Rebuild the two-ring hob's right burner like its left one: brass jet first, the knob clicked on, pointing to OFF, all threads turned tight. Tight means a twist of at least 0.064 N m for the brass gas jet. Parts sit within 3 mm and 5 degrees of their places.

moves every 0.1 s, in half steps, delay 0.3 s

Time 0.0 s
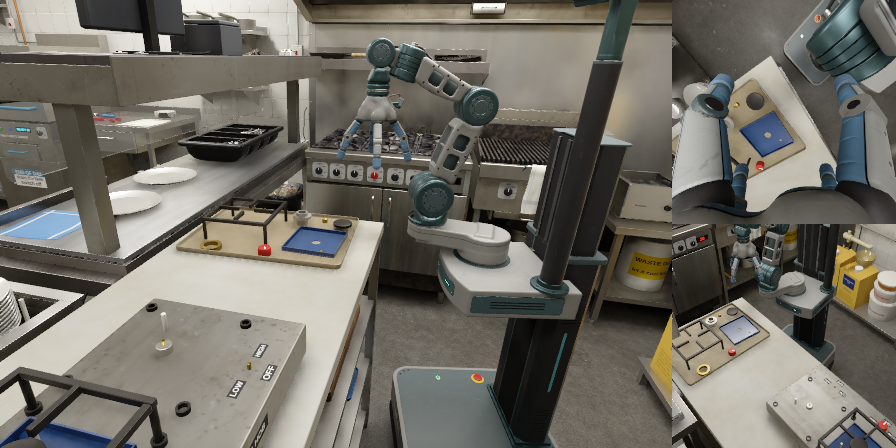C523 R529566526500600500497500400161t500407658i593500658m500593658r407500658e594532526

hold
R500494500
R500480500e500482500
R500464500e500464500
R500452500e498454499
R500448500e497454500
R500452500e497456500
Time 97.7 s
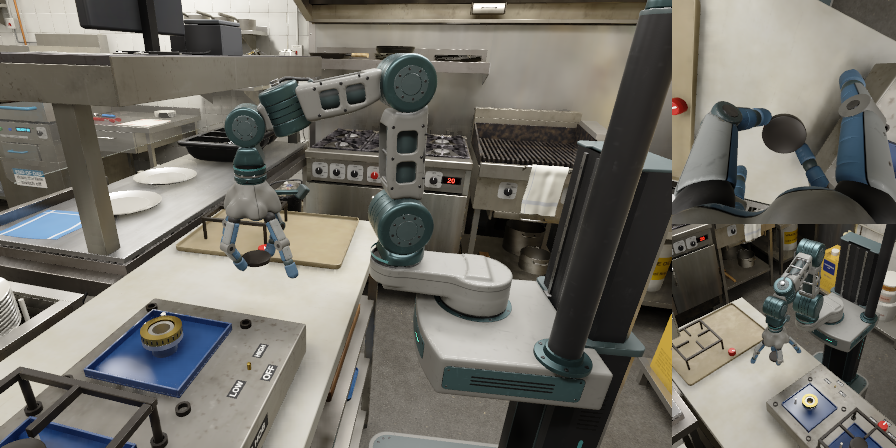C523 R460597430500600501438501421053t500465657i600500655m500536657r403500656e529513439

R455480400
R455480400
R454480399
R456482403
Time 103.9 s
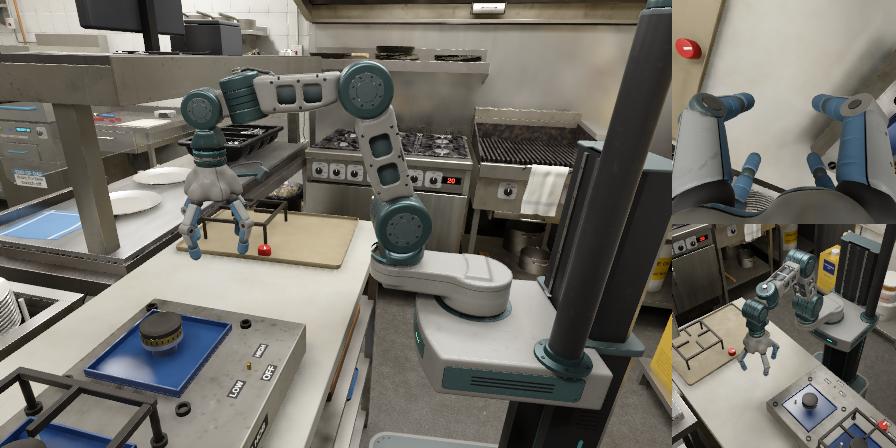C523 R441591442500600499454499411103t500438658i559500658m500560658r439500658e512517441

R511508610501492498500
R511508610500492500500
R511508610502492501500
R509510609502492501500
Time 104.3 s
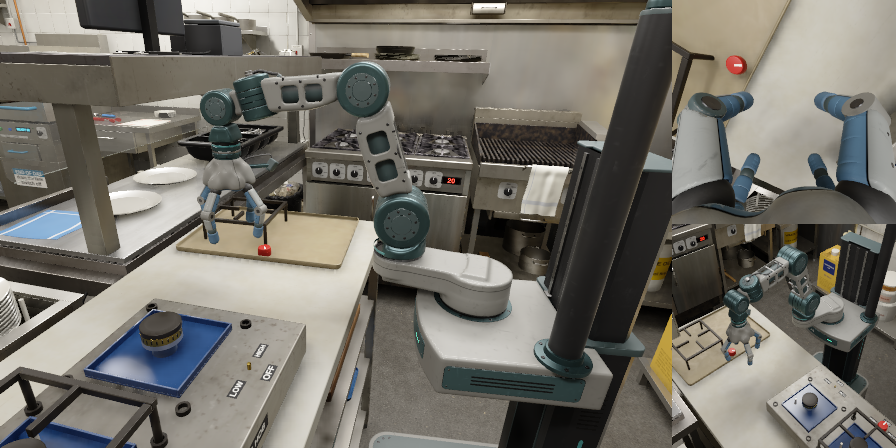C523 R443593465500600500460500409111t500435658i565500658m500565658r435500658e513517451

R509510609500492500500
R510510612500492500500
R512510611502492501500
R511510610502492501500
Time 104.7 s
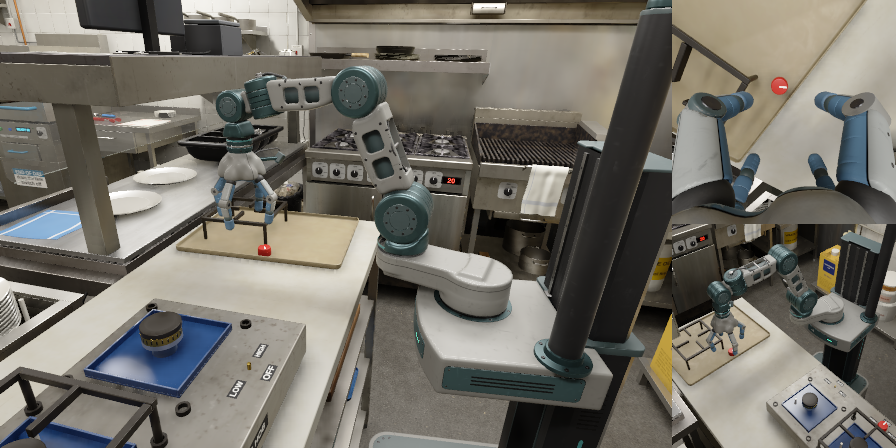C523 R445595488500600500465500406111t500435658i565500658m500565658r435500658e512519461

R509508609502492501500
R509510609500492500500
R510510607500492500500
R510512600502494501500
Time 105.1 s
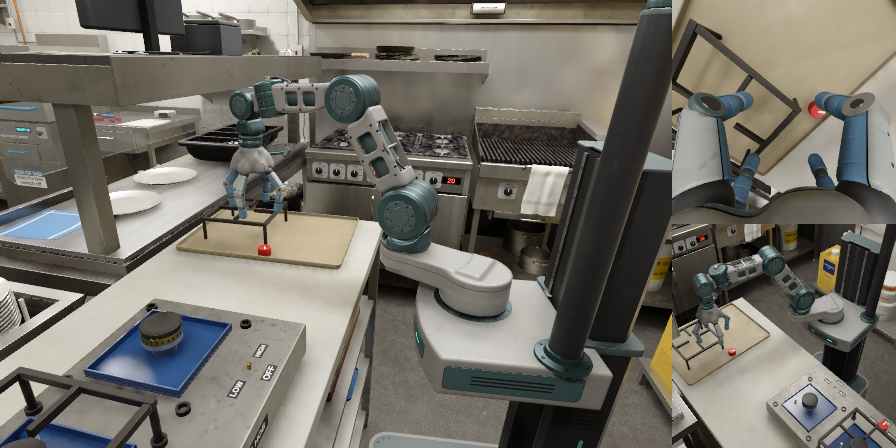C523 R447597509500600500471500404111t500435658i565500658m500565658r435500658e509524474

R510514587502494501500
R506518565
R503520544502496501500
R501514520
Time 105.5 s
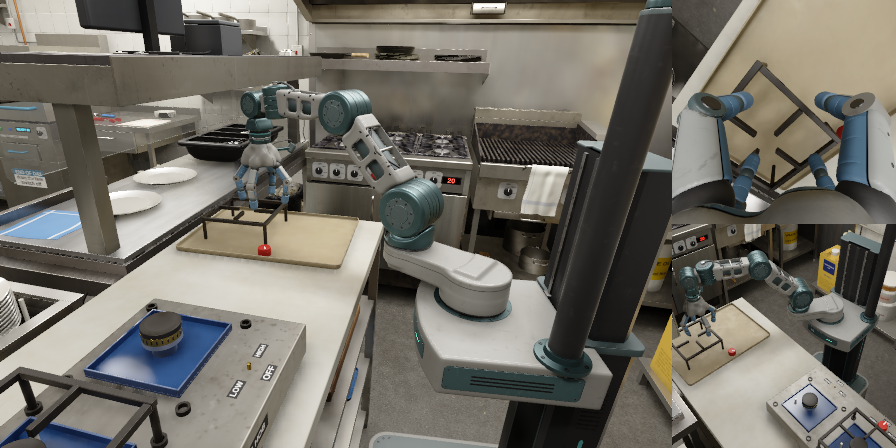C523 R449599531500600499476500403111t500435658i565500658m500565658r435500658e506533487

hold
hold
hold
hold
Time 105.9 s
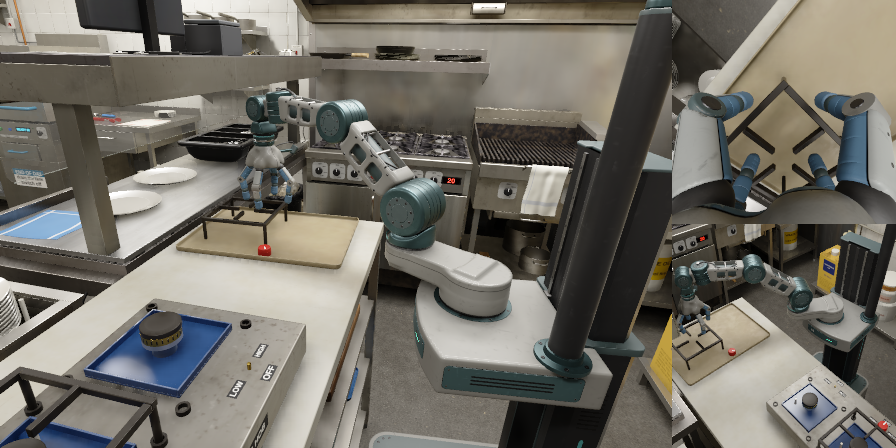C523 R450603541500600500479500402111t500435658i565500658m500565658r435500658e505539494

R497516500
R496530499
R497534498
R498524499
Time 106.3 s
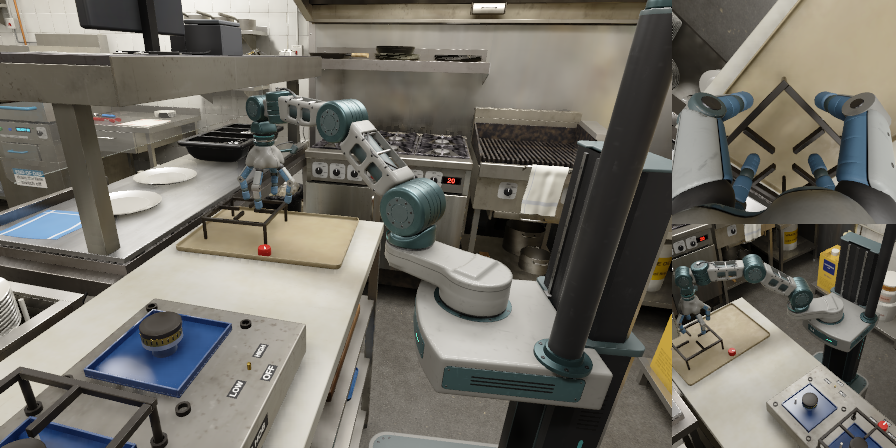C523 R450603541500600500479500402111t500435658i565500658m500565658r435500658e505538494

R500514500
hold
hold
hold
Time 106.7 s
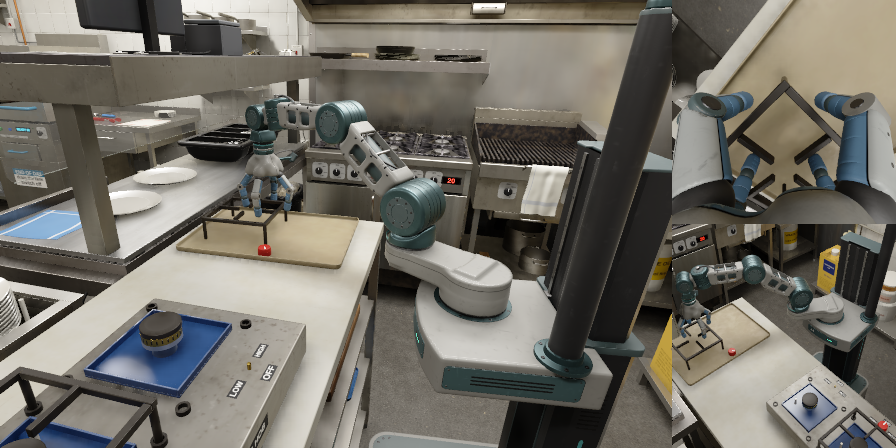C523 R450609541500600500479500402111t500435658i565500658m500565658r435500658e504539494

Rt500505500i494500500m500495500r505500500
Rt500511500i488500500m500489500r511500500
Rt500512500m500489500
Rt500511500i488500500m500489500r511500500
Rt500504499i491500499m500492499r507500499
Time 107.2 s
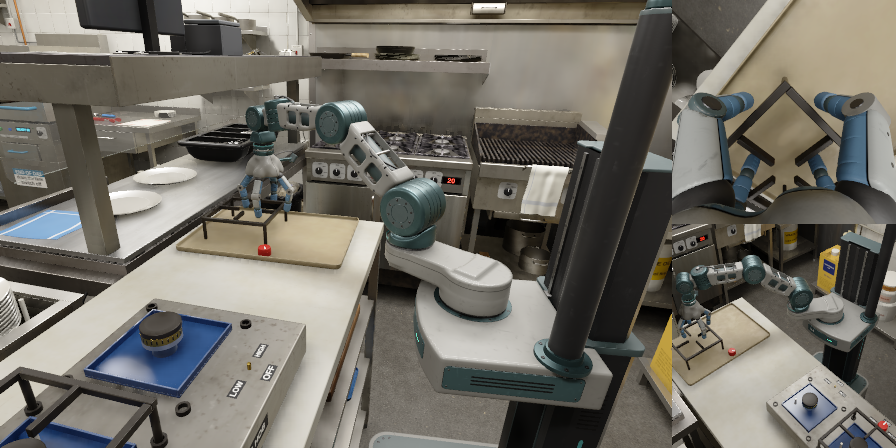C523 R450609541500600500479500402108t500437658i563500658m500563658r437500658e504539494

Rt500516497i472500495m500473495r525500495
Rt500528493i455500487m500456487r542500487
Rt500531491i451500483m500452484r546500484
R501494498t500530492i452500484
R500476493500502500500
R501452481
R499434453
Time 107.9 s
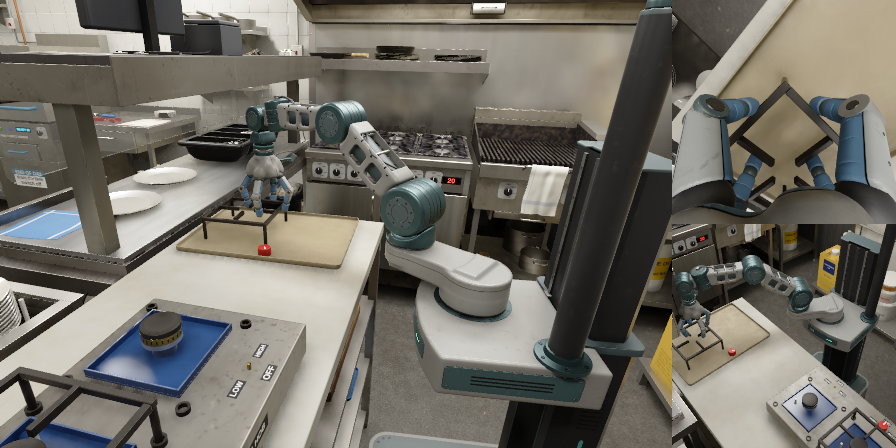C523 R450610541500600500479500402093t500445657i557500658m500557658r445500658e504539494

R498428423
R498440401
R500458392
R500474388
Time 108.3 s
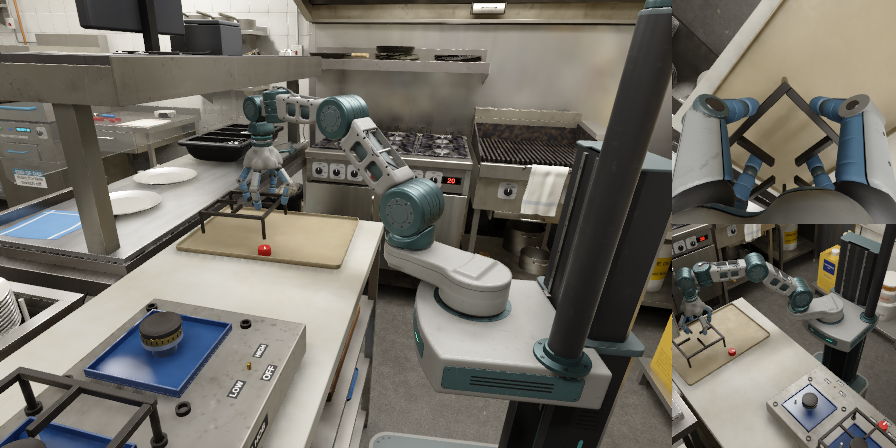C523 R450601535501600500478501402093t500445657i557500658m500557658r445500658e505536490

R500482385
R498484384
R498484384
R500484385496502502500
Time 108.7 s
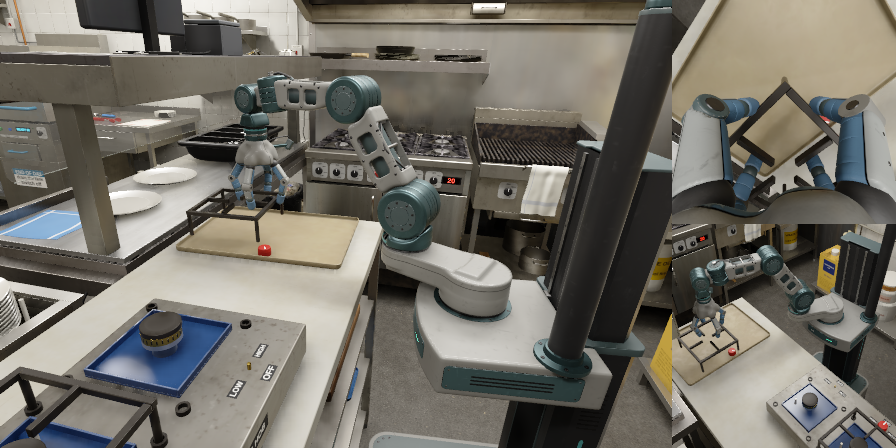C523 R450593512501600501478501402093t500445657i557500658m500557658r445500658e510524476

R500486385
R500484385
R498484384499500502500
R499484387
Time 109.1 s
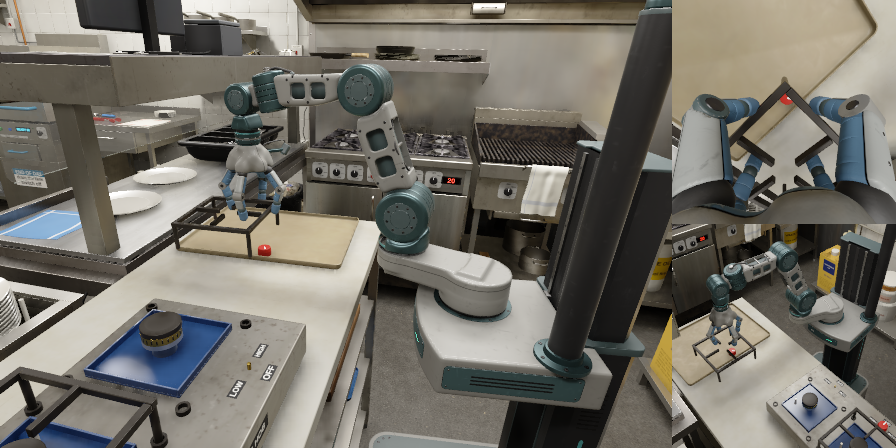C523 R450591488501600501477501403093t500445657i557500658m500557658r445500658e515518463

R499486387
R499486387
R500484385
R500484385
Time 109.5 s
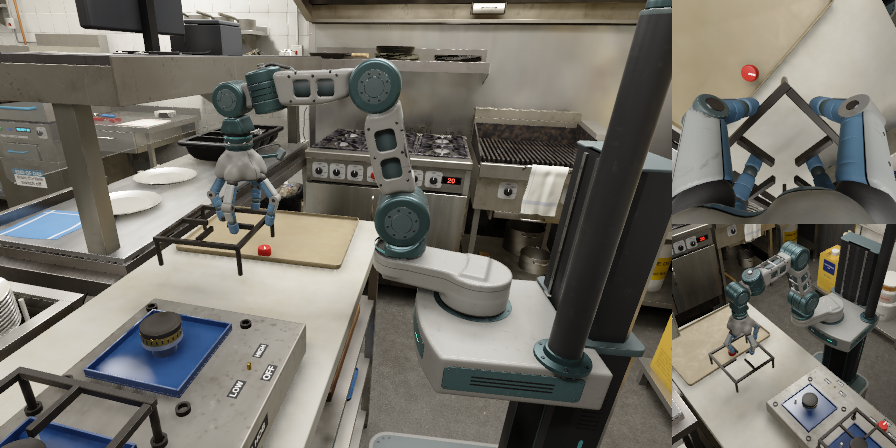C523 R449589464501600501476502403093t500445657i557500658m500557658r445500658e519516452

R500484385496502502500
R499486387
R499486387
R499484387
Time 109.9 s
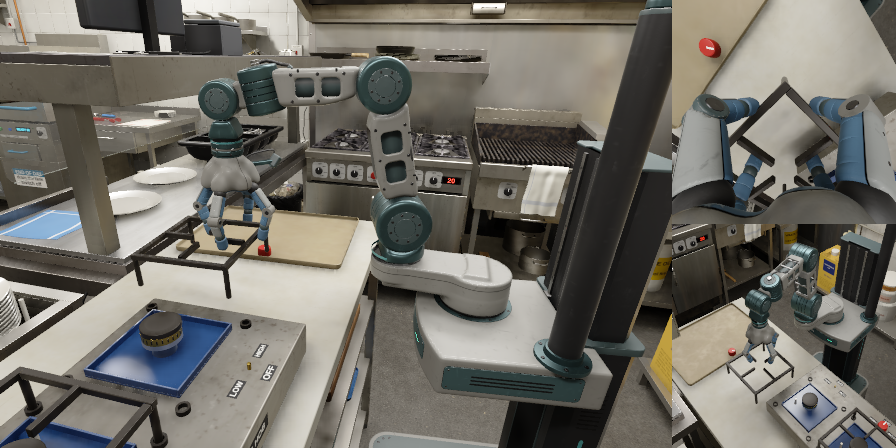C523 R449587439501600501476501403093t500445657i557500658m500557658r445500658e521515442

R500484385i452501484m501453484r545501485
R499486387498500503500i452501484m501453484r545501485
R499486387i452501484m501453484r545501485
R500488395i452501484m501453484r545501485
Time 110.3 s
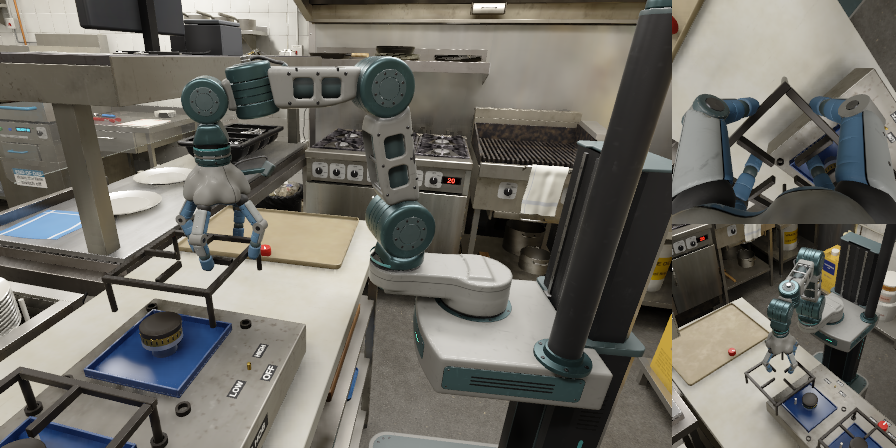C523 R449585415501600501475501403093t500445657i557500658m500557658r445500658e519515433

R499492407498500503500i452501484m501453484r545501485
R501500430i452501484m502453484r545501485
R499508453i452501484m502453484r545501485
R499506477i452501484m502453484r545501485
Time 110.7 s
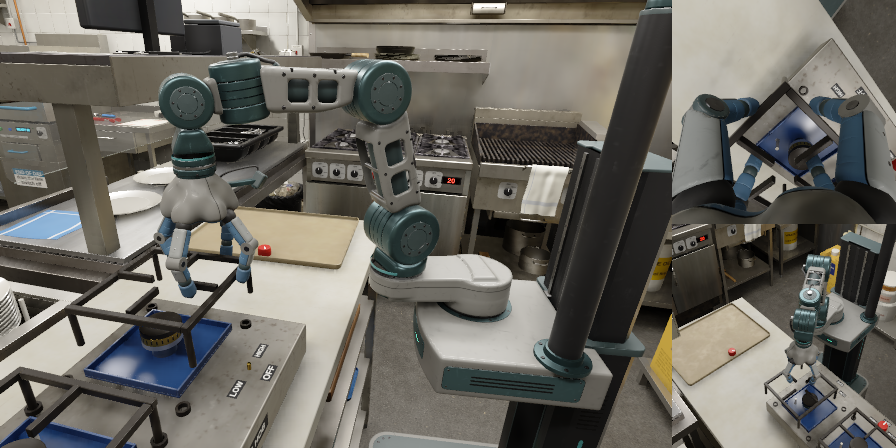C523 R449583392501600501475501403093t500445657i557500658m500557658r445500658e515516422

Ri452501484m502453484r545501485
Ri452501484m502453484r545501485
Ri452501484m502453484r545501485
R500496500497500505500i452501484m502453484r545501485
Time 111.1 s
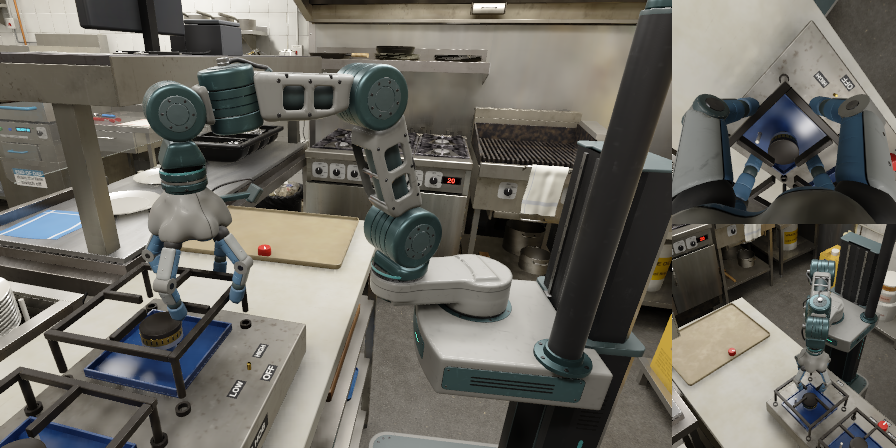C523 R449585383501600501475501403093t500445657i557500658m500557658r445500658e512517416

Ri452501484m502453484r545501485
R502494501t500529493i452501484m502453484r545501485
Ri452501484m502453484r545501485
Ri452501484m502453484r545501485
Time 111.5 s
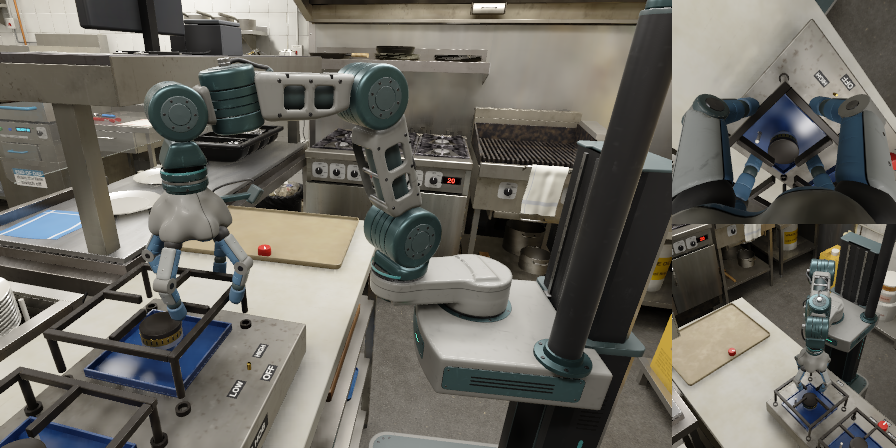C523 R449585383500600500475500403093t500445657i557500658m500557658r445500658e513517416

Ri452501484m502453484r545501485
Ri452501484m502453484r545501485
R502502501i452501484m502453484r545501485
R500516503497502505500i452501484m502453484r545501485
R500524503i452501484m502453484r545501485
R500520503497500505500i452501484m502453484r545501485
R502514501i452501484m502453484r545501485
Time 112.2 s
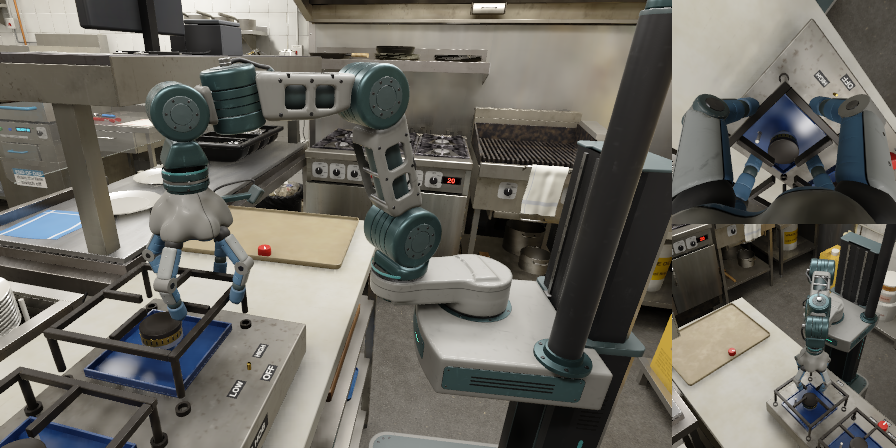C523 R449585383500600500475500403093t500445657i557500658m500557658r445500658e513517417

R502510501i452501484m502453484r545501485
R500504500i452501484m502453484r545501485
R500500500i452501484m502453484r545501485
Ri452501484m502453484r545501485
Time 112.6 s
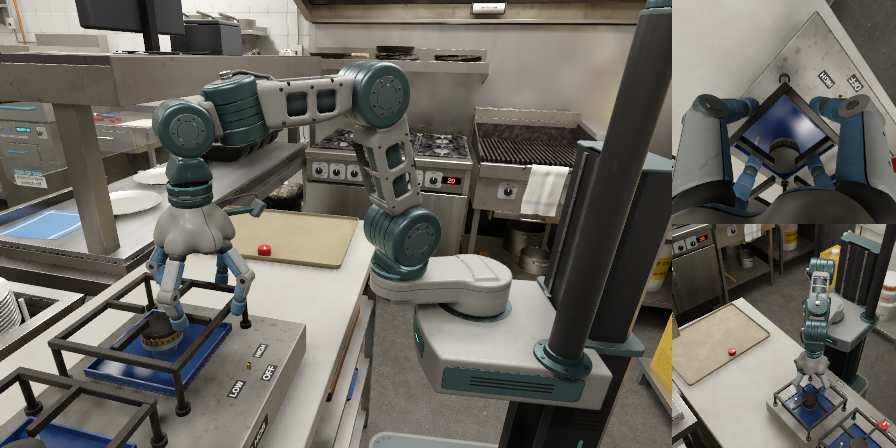C523 R449591384499600499475499403093t500445657i557500658m500557658r445500658e513517418

Ri452501484m502453484r545501485
Ri452501484m503453484r545501485
Ri452502484m503453484r545502485
Ri452502484m503453484r545502485
Ri452502484m503453484r545502485
Ri452502484m503453484r545502485
R500502500500500500500t500524495i458502487m503458487r539502488
Rt500519499i474502496m502468494r524502497
Rt500502504i505501504m502490503r490501504
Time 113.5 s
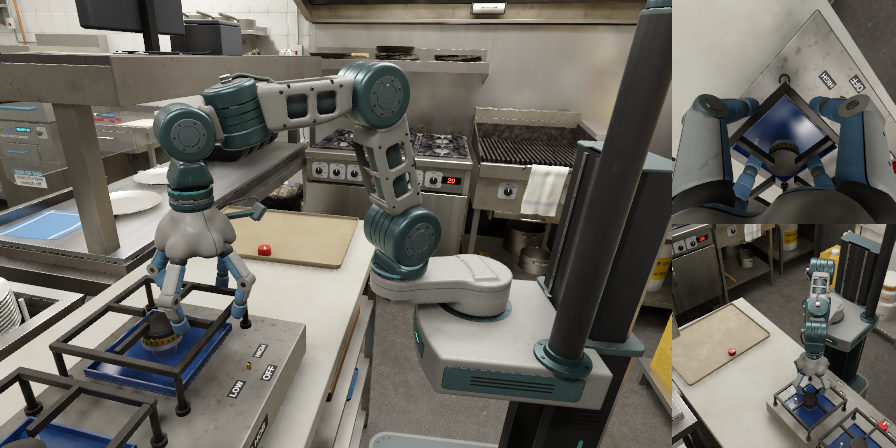C523 R449592384499600499475499403093t500445657i557500658m500557658r445500658e513517417

Rt500479504i543500497m501518504r451500494
Rt500465500i562500483m500529501r443500488
Rt500467497i556500480m500535497r444500480
Ri527500487r473500486
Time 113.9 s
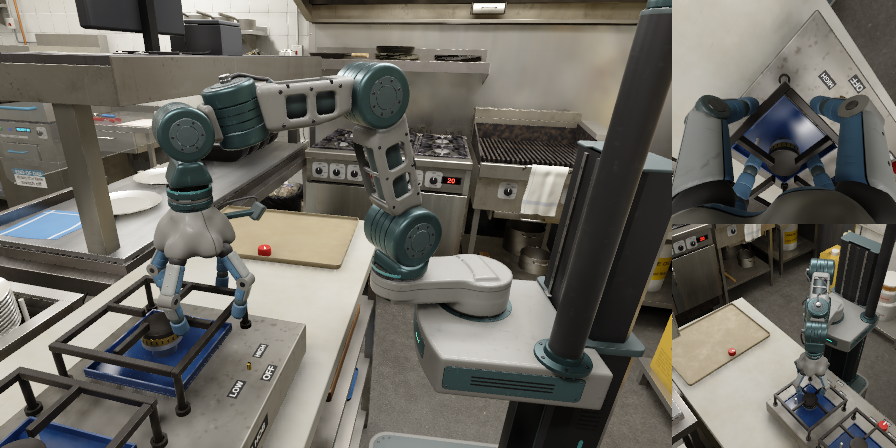C523 R449592384499600499475499403095t500444658i558500658m500557658r444500659e513517417

Rt500492498i512500492r486500490
Ri507500494r491500493
R500496503t500505500i507500494m500495500
R501476506500502500500t500512500m500489500
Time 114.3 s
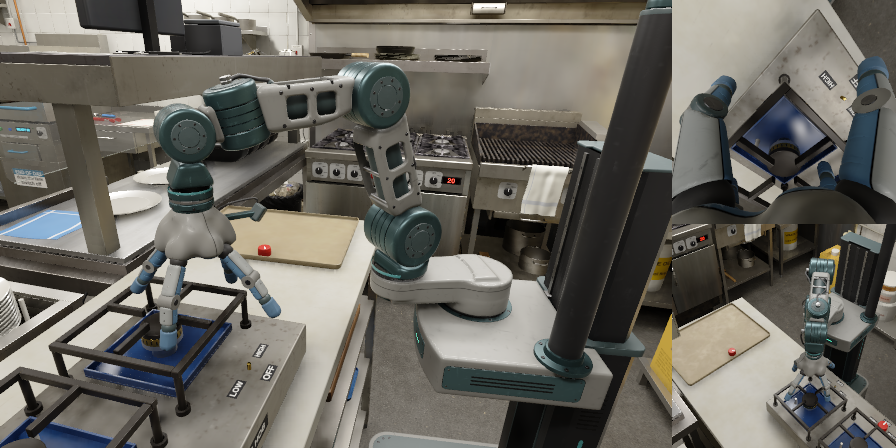C523 R449592384499600499475499403161t500409658i617500644m500591658r383500644e513517417

R501456513501506498500m500489500
R502446538501514498500t500511499m500490499
R503450568501524498500t500511499m500490499
R505472594501532498500t500512500m500489500
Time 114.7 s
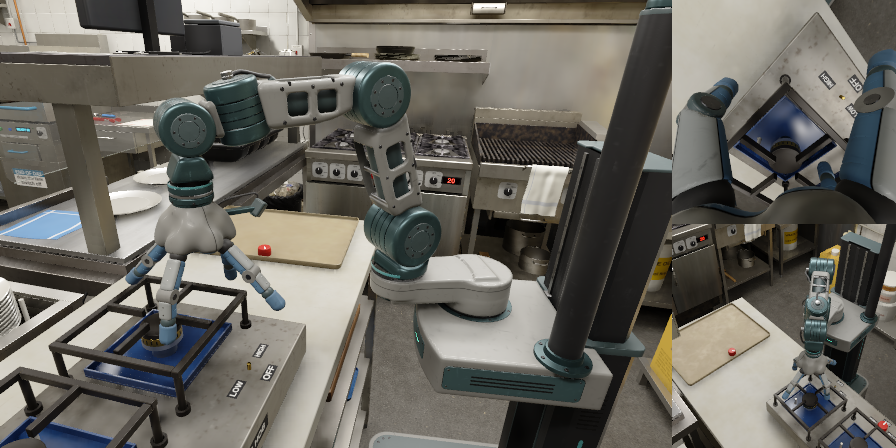C523 R449590384499600499474499403157t500412658i623500639m500588658r376500638e514517418

R505496604501536498500t500513500m500488500
R507516605501538498500t500513500m500488500
R507526605500538500500t500512500m500489500
R507530605500538500500t500512500m500488500
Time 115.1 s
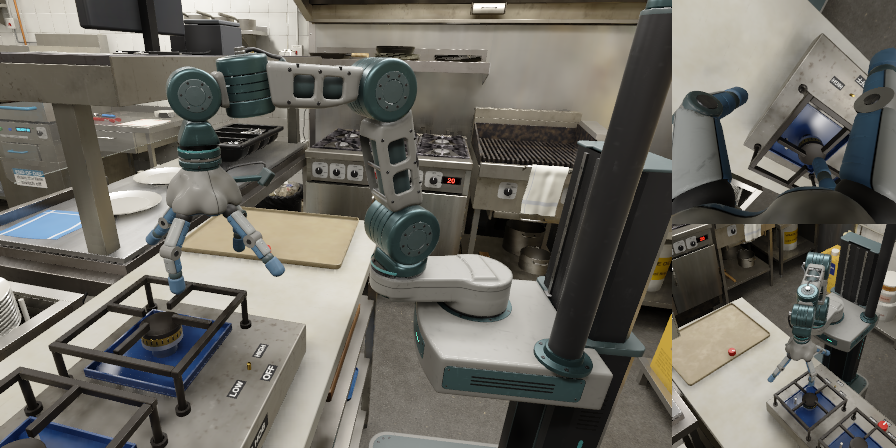C523 R450581400500600500456500410126t500429657i624500638m500574658r376500638e517515423

R505532604500536500500t500512500m500488500
R505532604500536500500t500512500m500488500
R505530604502538501500t500512500m500488500
R507530605503538500500t500512500m500488500
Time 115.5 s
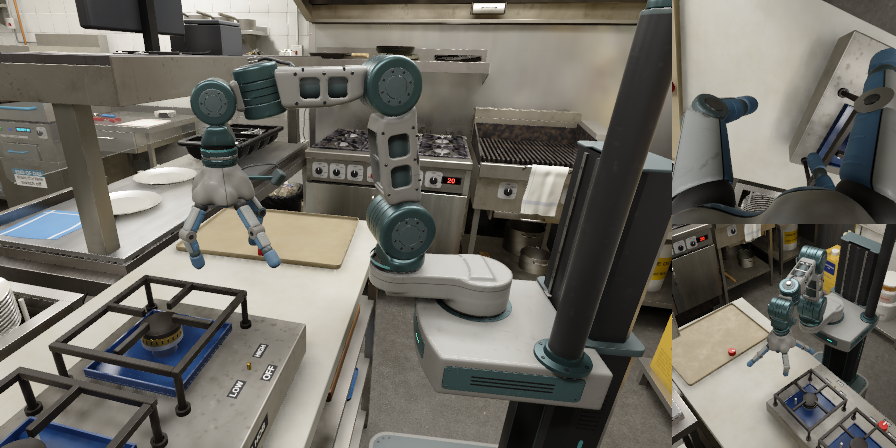C523 R451587422500600499433499425098t500444657i624500638m500560658r376500638e522514432

R507532605501538498500t500512500m500488500
R505532604500536500500t500507500m500488500
R505530604502536501500t500505500m500489500
R507532605502538501500t500503500m500494500
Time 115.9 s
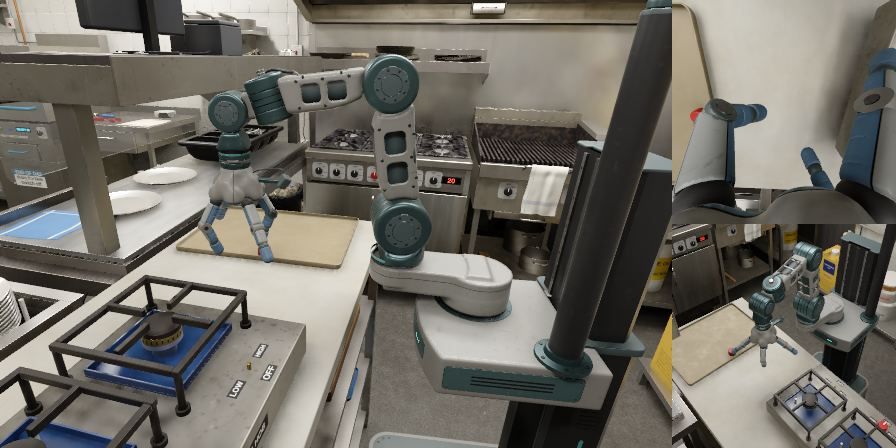C523 R452592441500600500418500443073t500457657i624500638m500548658r376500638e523514439

R505532604500538500500t500501500m500499500
R506534602500536500500t500508498i497500502m500488496r502500501
R506536599500534500500t500501500i499500500m500498499r501500500
R504542591502532501500t500508497i497500503m500486495r502500502
